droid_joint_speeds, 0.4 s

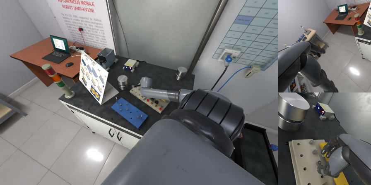R joints -5 54 -23 90 9 -52 81, 491 -514 63, 2 -1 -100, 70 -72 2, 32, tips 16 23 124, 26 71 124, 6 71 124, -13 40 66. L joints -1 93 49 120 98 -98 32, 429 391 634, 0 0 -100, -100 0 0, 96, tips 17 13 122, 29 -106 123, 6 -107 125, -18 -107 121. Torso joints 886. Base. Head -47 51. Camera 102 -56 756, 43 -46 -78, -73 -68 0

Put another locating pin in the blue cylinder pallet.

[0.00, -0.02, -0.01, -0.05, -0.01, 0.04, 0.00, 0.67, 0.000, 0.000, 0.000, 0.000, 0.000, 0.000, 0.000, 0.000, 0.000, 0.000, 0.000, 0.000, 0.00, 0.00, 0.00, 0.00, 0.00, 0.00, 0.00, 0.00, 0.000, 0.000, 0.000, 0.000, 0.000, 0.000, 0.000, 0.000, 0.000, 0.000, 0.000, 0.000, 0.000, 0.000, 0.000, 0.000, 0.00, 0.00]
